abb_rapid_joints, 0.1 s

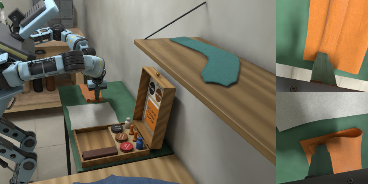R joints 141 23 -125 94 114 -54 147, 541 -93 17, 1 17 -99, -100 -1 -1, 0. L joints 131 31 -110 95 -79 65 -30, 544 119 18, 1 -18 -98, -100 -1 -1, 0. Torso joints 334. Base. Camera 234 -1554 799, 33 83 -44, 94 -34 6
T_ROB_R: MoveAbsJ [141.4,22.6,-125.5,93.7,113.8,-53.7,147.4], vmax, fine, tool0;
T_ROB_R: g_MoveTo 0.0;
T_ROB_L: MoveAbsJ [131.0,31.3,-110.1,94.8,-78.6,65.1,-29.9], vmax, fine, tool0;
T_ROB_L: g_MoveTo 0.0;
Set_torso [334.2];
Set_base [0.0,0.0,0.0];

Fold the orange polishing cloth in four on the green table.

T_ROB_R: MoveAbsJ [141.3,22.6,-125.5,93.5,113.8,-53.7,147.1], vmax, fine, tool0;
T_ROB_R: g_MoveTo 13.0;
T_ROB_L: g_MoveTo 13.0;
Set_base [0.0,-0.1,0.0];
